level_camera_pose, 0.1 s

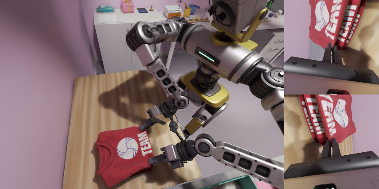R 33 565 255, -70 64 -33, -62 -77 -17, 6. L 70 566 119, -76 64 -11, 62 76 16, 6. Base. Camera 1455, 4 78 62, 100 -5 0
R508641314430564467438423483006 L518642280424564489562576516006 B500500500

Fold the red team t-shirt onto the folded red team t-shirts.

R508641314430563467438423484040 L518642280424564489562577516040
